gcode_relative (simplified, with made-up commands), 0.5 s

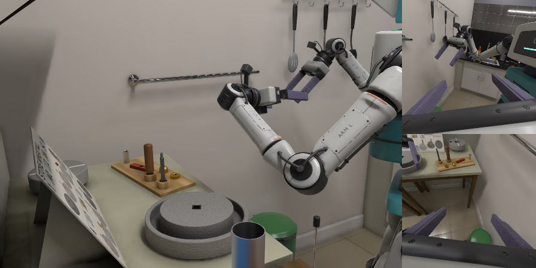R 478 -230 232, 50 45 -74, 67 -74 0, 128. L 394 46 265, -25 -95 -18, -94 19 30, 128. Base. Camera -20 1131 476, 55 -79 -27, -83 -56 -3

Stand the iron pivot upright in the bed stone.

T1 G91 G1 X-0.2 Y0.4 Z0.9
T2 G91 G1 X-0.4 Y0.3 Z0.4
M100 (base) 107.9 0.0 0.0
